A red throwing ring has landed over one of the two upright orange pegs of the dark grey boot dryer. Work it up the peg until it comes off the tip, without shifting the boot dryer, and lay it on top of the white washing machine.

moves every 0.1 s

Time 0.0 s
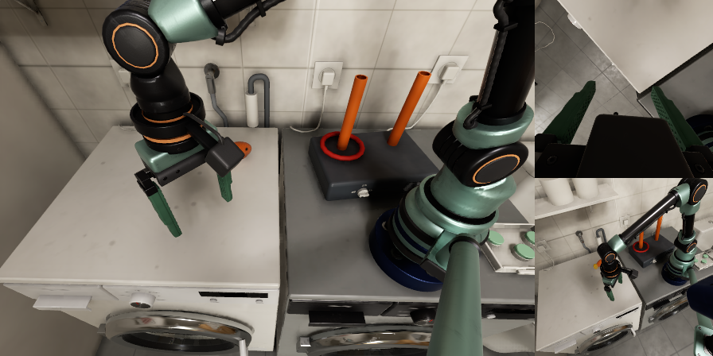C547 R474578303499600500572501569080

hold
R503501503
R507503507500500500492
R514505515500499500500
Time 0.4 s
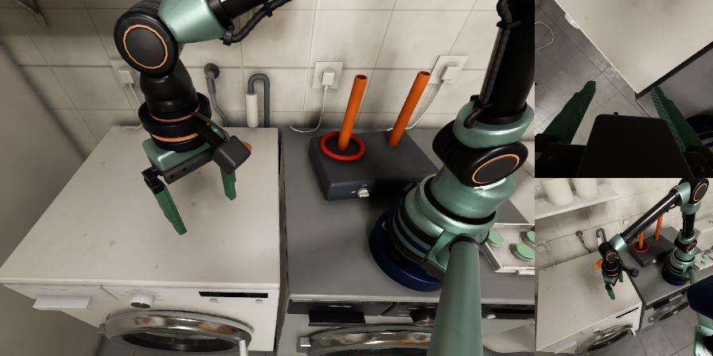C547 R475578304499600500573501569080

R523508523500499500484
R531511531500498500500
R535513536500498500493
R537514538
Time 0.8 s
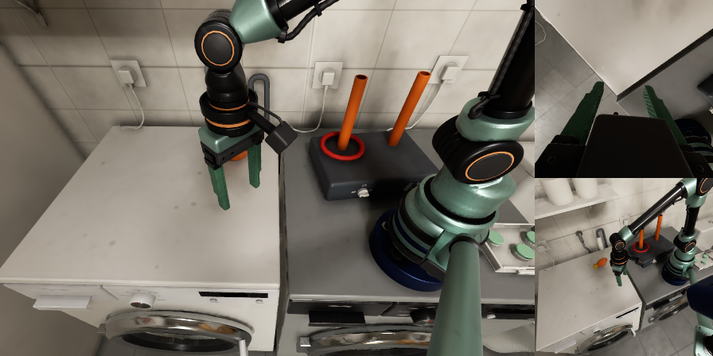C547 R489583318499600500571501571057

R538514538500498499500
R539514539
R538514538500498499500
R538514538500498500500
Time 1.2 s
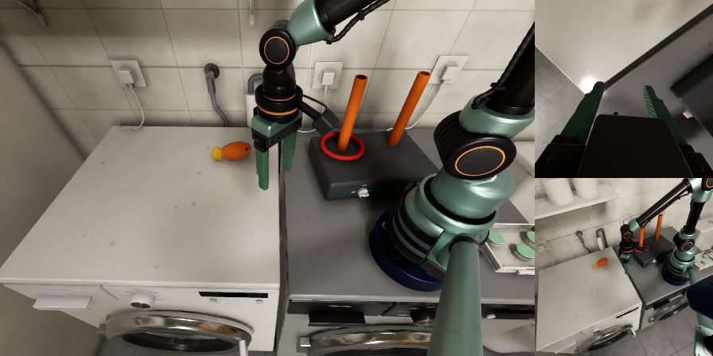C547 R505589334499600500569500573057

R538514538500498500500
R538514539500498500500
R537514539500498499500
R537514538500498499500
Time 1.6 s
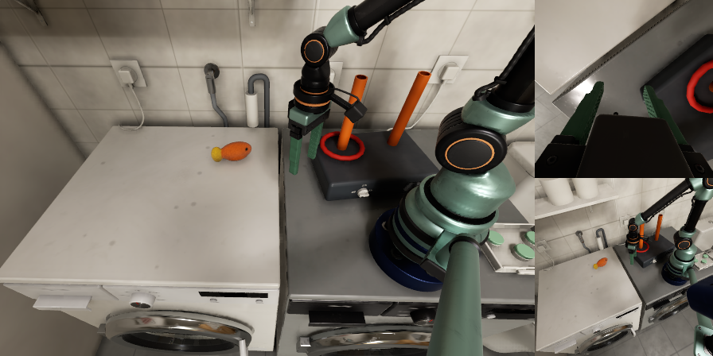C547 R521595351500600500567500574057

R538514538
R535513535500498500500
R530511531
R522509523
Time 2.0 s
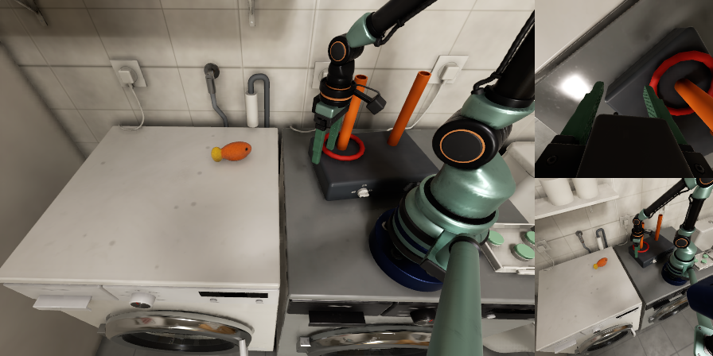C547 R533600363500600500565500576057

R514506516500499500500
R507503509
hold
hold
R500500500
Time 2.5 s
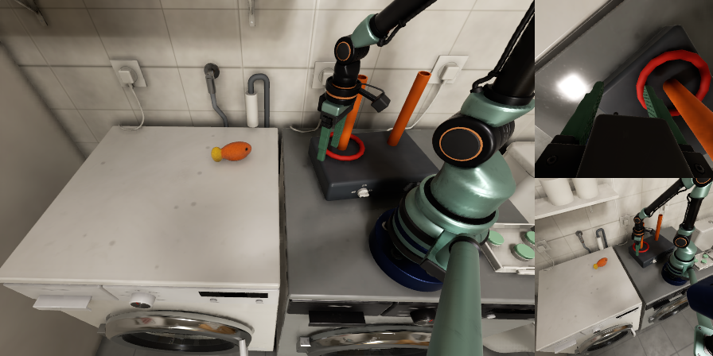C547 R537601367500600500564500576057

R503502503
R505505505
R507510506
R506514506
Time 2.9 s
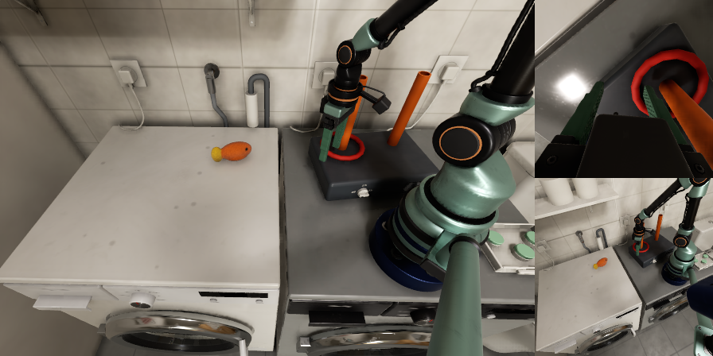C547 R539604369500600500564500576057

R504515504
R502513501
R501509500
R500506500
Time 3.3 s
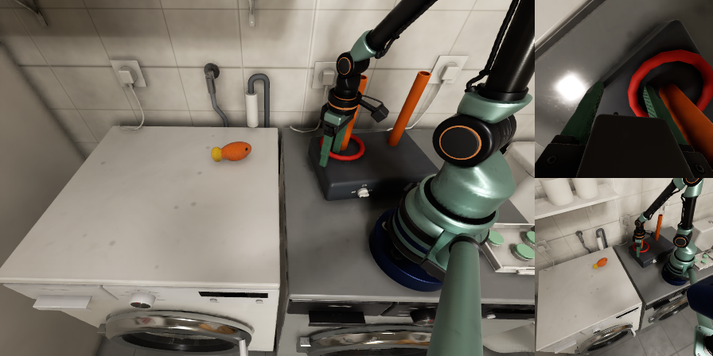C547 R540609370500600500565500576057

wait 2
R500500500
R500500500500500500460
R500500500500500500460
R500500500500501500460
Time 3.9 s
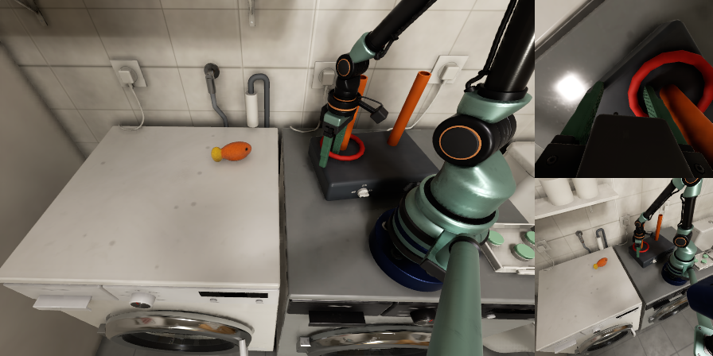C547 R540609370500600500565500576057

hold
R500500500500500500473
hold
hold
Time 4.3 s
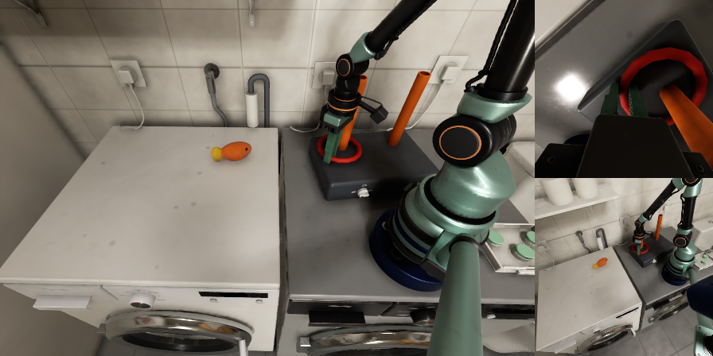C547 R540609370500600500565500576014

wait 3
R500494500
R500487500
R500474500
R500463500
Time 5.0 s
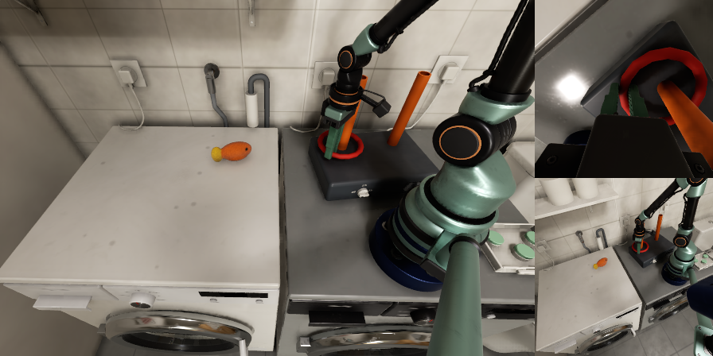C547 R540606370500600500565500576014

R499453500
R499448501
R500446501
R500446500
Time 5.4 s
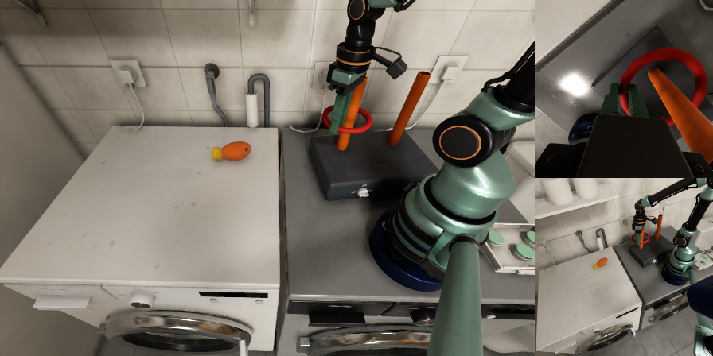C547 R540583370499600501565500576014

R500445500
R500447500
R500452501
R500461501
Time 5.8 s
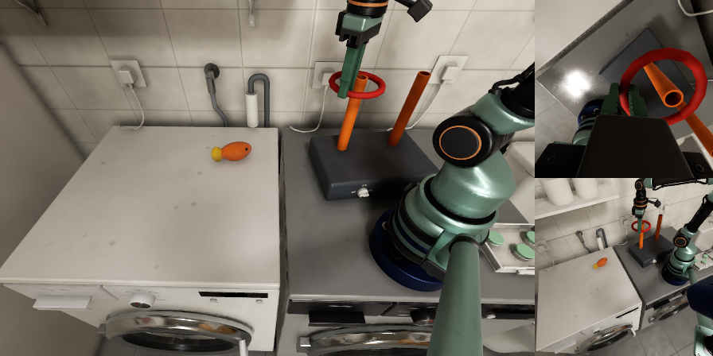C547 R540564370500600501565500576014

R500472500
R500483500
R499492500
hold
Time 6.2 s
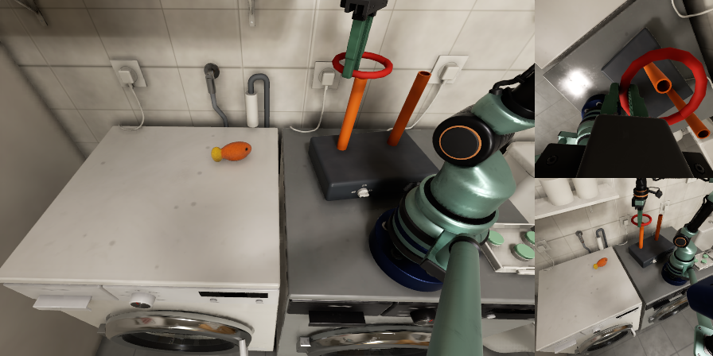C547 R540553370500600500565500576014

hold
hold
R495499497500499500500
R489497492500497500500
R478497485500493500500
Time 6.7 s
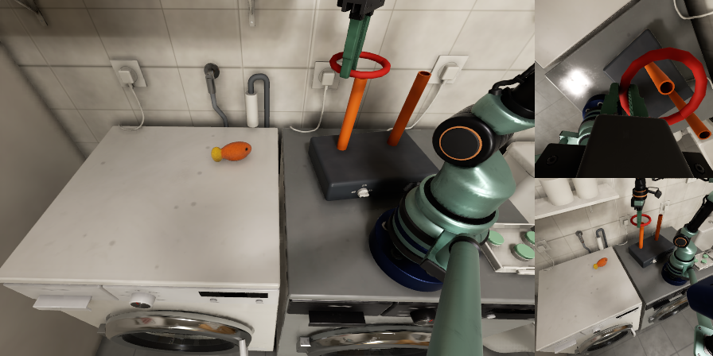C547 R538553369500600500563500577014

R468498479500490500500
R459505475500487500500
R456514475500486500500
R457526478500487500500
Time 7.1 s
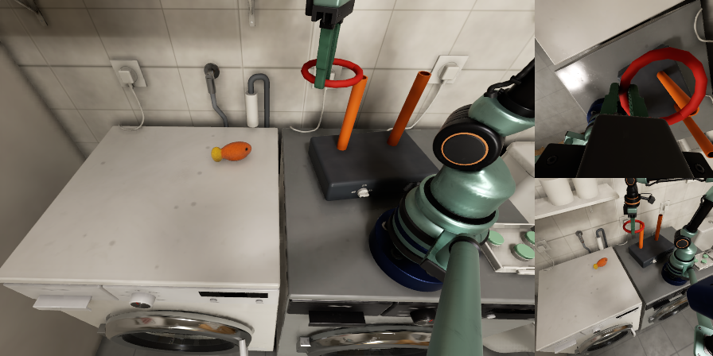C547 R525554360500600500552500586014

R460535482500488500500
R464541485500488501500
R467545487501489501500
R471547489500490501500
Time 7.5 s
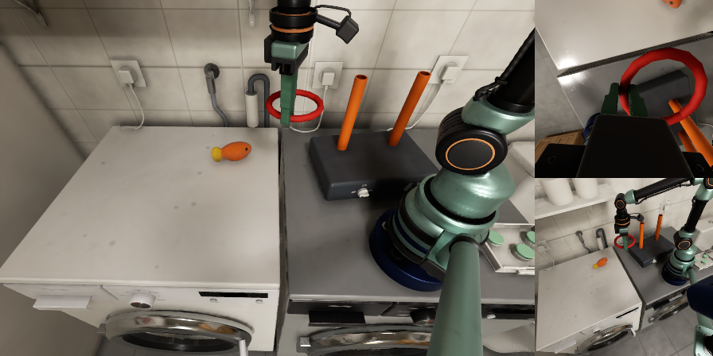C547 R509568353500600500536500593014

R472548490500490500500
R473549491500490501500
R473550491500491501500
R473550491500491501500
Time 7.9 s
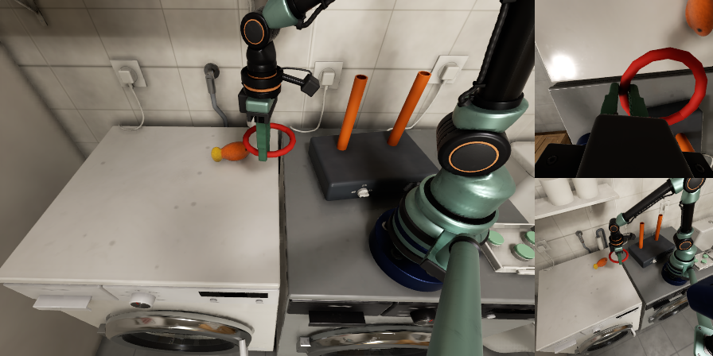C547 R496591348500600500521500598014

R473549491500491501500
R474549492500491501500
R475549492500491501500
R480547493500493501500
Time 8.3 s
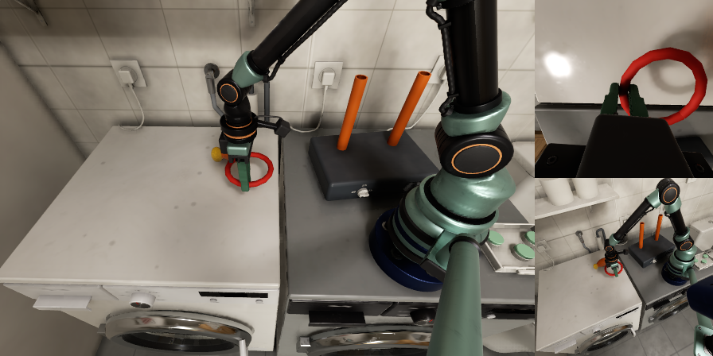C547 R485611345501600500508500600014

R485542494500495501500
R491532497500497501500
R495523499500498501500
R498515500
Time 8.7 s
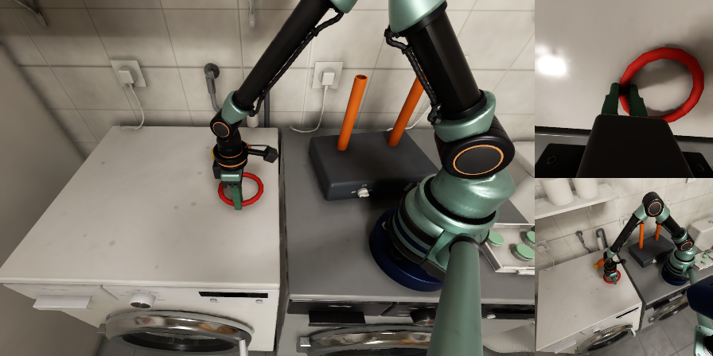C547 R480625343500600500503500600012

R499509500
hold
hold
R500500500
hold
R500501500
R500502500
R500500500
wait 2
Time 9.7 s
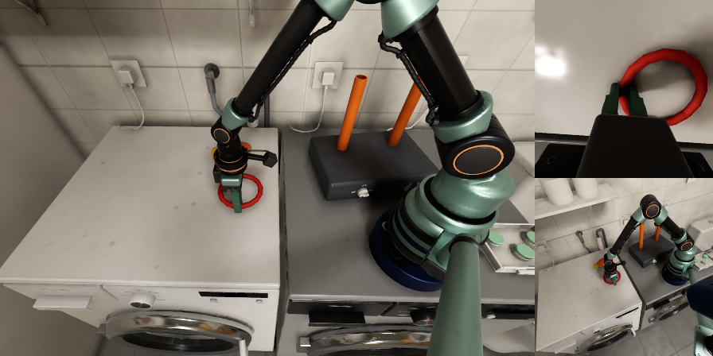C547 R480627343499600500503500600012

hold
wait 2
R500500500500500500523
hold
hold
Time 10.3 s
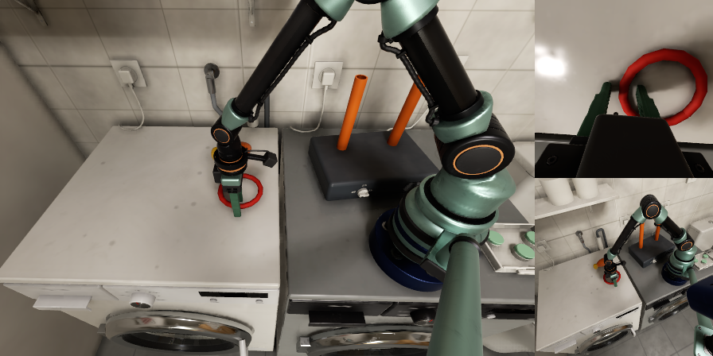C547 R480627343499600500503500600035

hold
R500499500
R500494500
R500487500500500500529
R500473500
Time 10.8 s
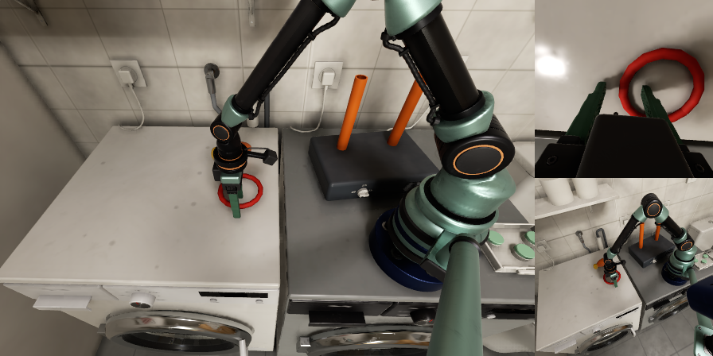C547 R480626343499600500503500600050

R500460500500500500516
R500455500
R500458500
R500469500
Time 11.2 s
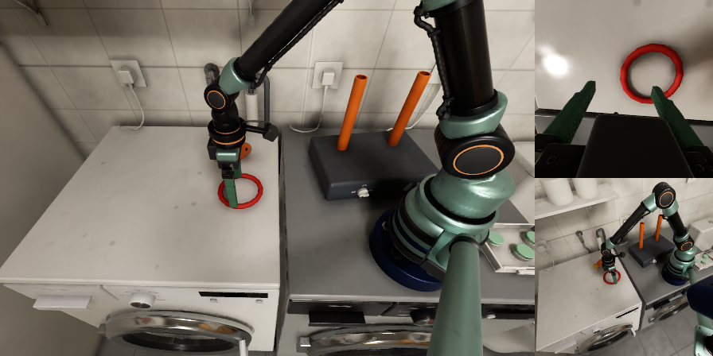C547 R480608343499600500503500600080

R500480500
R500491500
R500497500
hold
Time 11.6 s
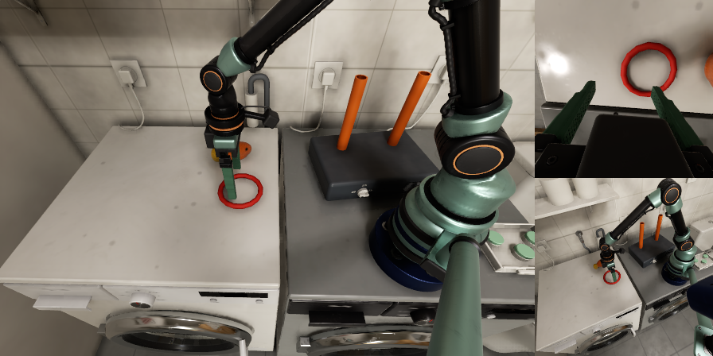C547 R480602343499600500503500600080

hold
hold
hold
hold
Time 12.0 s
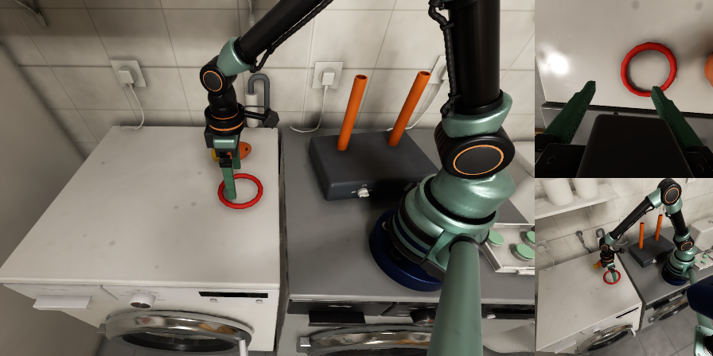C547 R480602343499600500503500600080

hold
hold
hold
hold
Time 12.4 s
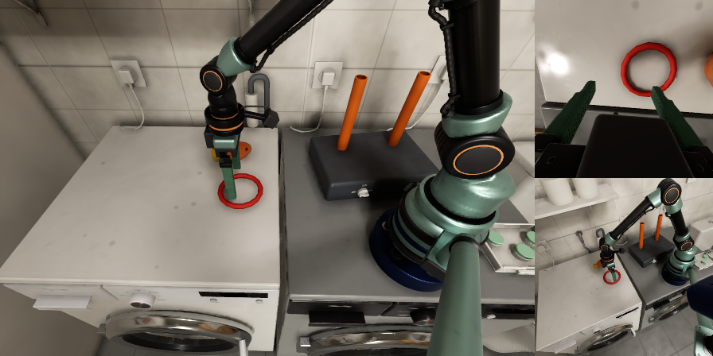C547 R480602343499600500503500600080

done
